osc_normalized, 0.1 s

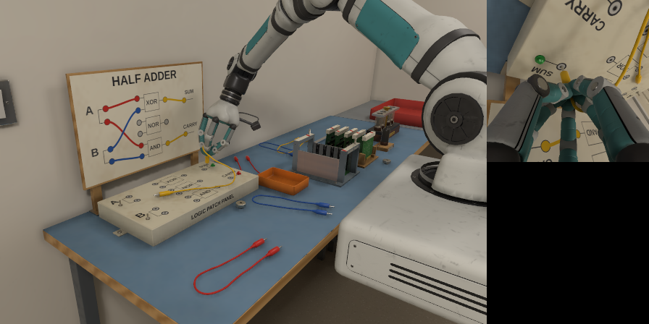R 708 -150 99, 15 41 -90, 28 86 43, 1, tips 0 -3 141, 8 1 145, 6 10 148, -6 10 148, -8 0 145. Base. Camera 24 591 440, 56 -75 -35, -80 -61 1

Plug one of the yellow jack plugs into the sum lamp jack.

[0.011, 0.004, -0.012, 0.000, 0.000, 0.000, 1.00, 0.000, 0.000, 0.000, 0.000, 0.000, 0.000, 0.000, 0.000, 0.000, 0.000, 0.000, 0.000, 0.000, 0.000, 0.000, 0.000, 0.000, 0.000]
